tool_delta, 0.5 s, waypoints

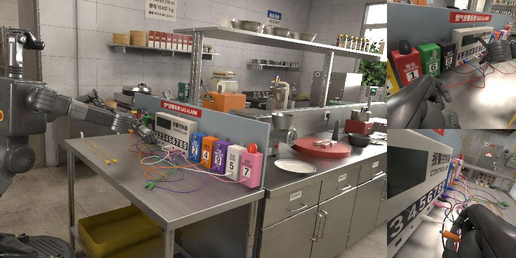R -195 473 1667, 46 88 10, 60 -23 -76, 1, tips 19 35 106, 18 57 108, 6 45 62, -10 43 56, -22 42 51. L -519 389 1883, 16 74 -65, -97 0 -23, 10, tips 17 -29 107, 17 -65 108, 6 -43 75, -10 -40 67, -22 -39 59. Base. Camera 526, 1 21 98, 100 -6 0

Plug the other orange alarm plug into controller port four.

R536495536501494498499t501511494i502490494m500500501r500501499l500500500 L500500500500500500501t499500499i500500500m500500500r500500500l500500500 B500500500
